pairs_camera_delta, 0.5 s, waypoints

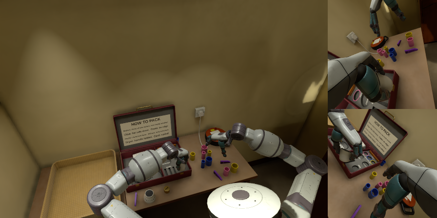R 361 279 1380, 3 82 57, -66 -41 63, 119, tips 22 -14 152, 30 130 154, 6 130 155. L 125 381 1370, 3 82 57, -59 47 -65, 49, tips 22 -17 153, 30 -86 155, 5 -87 155. Base. Camera 1249, -3 -82 -57

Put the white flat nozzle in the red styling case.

R: position x=+0 y=+0 z=+1 thumb thumb_x=+0 thumb_y=+0 thumb_z=+0 index index_x=+0 index_y=+0 index_z=+0 middle middle_x=+0 middle_y=+0 middle_z=+0 | L: position x=-10 y=-37 z=+132 rotation rx=-0.7 ry=-26.5 rz=-18.3 grip=-15 thumb thumb_x=+1 thumb_y=-12 thumb_z=-1 index index_x=-1 index_y=+8 index_z=-2 middle middle_x=+0 middle_y=+6 middle_z=-2 | base forward=+0 left=+0 turn_left=+0.0
